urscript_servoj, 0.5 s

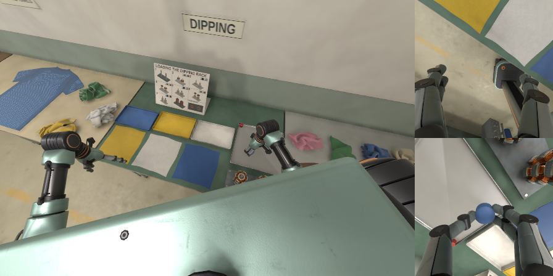R joints -9 22 104 22 -94 -108, 371 -340 140, 0 0 -100, -40 92 0, 25, tips 0 -21 145, 12 22 146, -12 20 146. L joints 3 35 102 36 -103 97, 430 402 233, 0 0 -100, 0 -100 0, 126, tips 0 75 145, 12 -74 147, -12 -74 147. Torso joints 930. Base. Camera 116 -15 874, 47 -11 -88, -23 -97 0
servoj([-0.1616, 0.3853, 1.8182, 0.3813, -1.6328, -1.8894]) # right
rq_move(205) # right
set_thumb([0.000, -0.021, 0.145]) # right
set_index([0.012, 0.022, 0.146]) # right
set_middle([-0.012, 0.020, 0.146]) # right
servoj([0.0606, 0.6127, 1.7802, 0.6299, -1.8027, 1.6937]) # left
rq_move(0) # left
set_thumb([0.000, 0.075, 0.145]) # left
set_index([0.012, -0.074, 0.147]) # left
set_middle([-0.012, -0.074, 0.147]) # left
set_torso([0.930])
set_base([0.000, 0.000, 0.0000])

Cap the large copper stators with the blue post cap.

servoj([-0.5472, 0.6770, 2.1686, 0.5624, -1.5166, -1.2639]) # right
rq_move(235) # right
set_thumb([0.000, -0.002, 0.137]) # right
set_index([0.012, 0.006, 0.141]) # right
set_middle([-0.012, 0.004, 0.141]) # right
servoj([0.0622, 0.6106, 1.7784, 0.6275, -1.8033, 1.6923]) # left
set_base([0.000, 0.000, 0.0001])
